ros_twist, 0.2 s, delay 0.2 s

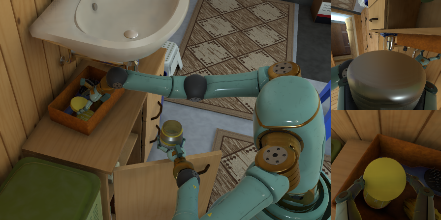R 719 -17 313, 68 17 -72, 27 -96 2, 56, tips 0 -35 96, 0 31 96. L 416 13 302, 55 -83 0, 83 55 0, 47, tips 0 30 95, 0 -27 95. Camera 283 780 1214, 13 -68 -72, -96 -26 7

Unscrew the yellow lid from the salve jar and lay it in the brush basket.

right_twist: {linear: {x: -0.001, y: 0.002, z: -0.037}, angular: {x: -0.08, y: 0.14, z: -0.02}}
right_gripper: {position: 0.041}
right_thumb: {thumb_x: 0.000, thumb_y: 0.000, thumb_z: 0.000}
right_index: {index_x: 0.000, index_y: 0.000, index_z: 0.000}
left_twist: {linear: {x: 0.000, y: 0.000, z: 0.000}, angular: {x: 0.00, y: 0.00, z: 0.00}}
left_gripper: {position: 0.032}
left_thumb: {thumb_x: 0.000, thumb_y: 0.000, thumb_z: 0.000}
left_index: {index_x: 0.000, index_y: 0.000, index_z: 0.000}
